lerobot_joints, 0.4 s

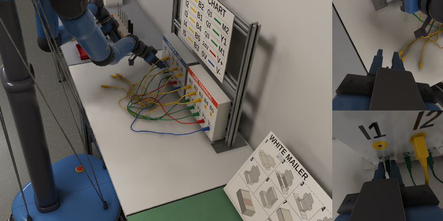R joints -49 26 51 -43 -53 69, 562 158 79, 71 -1 -71, -1 -100 0, 17. L joints 34 -14 121 28 -94 -63, 389 300 158, 42 -28 -87, -56 -83 0, 26. Torso joints 789. Base. Camera -98 -1372 1182, 32 69 -65, 92 -38 5
{"right_j1.pos": -49.2, "right_j2.pos": 26.4, "right_j3.pos": 50.6, "right_j4.pos": -42.6, "right_j5.pos": -52.8, "right_j6.pos": 68.8, "right_grip.pos": 18, "left_j1.pos": 34.2, "left_j2.pos": -14.2, "left_j3.pos": 121.5, "left_j4.pos": 27.8, "left_j5.pos": -94.5, "left_j6.pos": -63.0, "left_grip.pos": 27, "t1.pos": 789.1, "forward.pos": 0.0, "left.pos": 0.0, "turn_left.pos": 0.0}

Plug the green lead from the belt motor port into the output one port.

{"right_j1.pos": -49.5, "right_j2.pos": 25.8, "right_j3.pos": 51.7, "right_j4.pos": -42.5, "right_j5.pos": -53.3, "right_j6.pos": 68.7, "right_grip.pos": 0, "left_j1.pos": 34.2, "left_j2.pos": -14.2, "left_j3.pos": 121.4, "left_j4.pos": 27.8, "left_j5.pos": -94.5, "left_j6.pos": -63.0, "left_grip.pos": 27, "t1.pos": 789.2, "forward.pos": -0.1, "left.pos": 0.0, "turn_left.pos": 0.0}
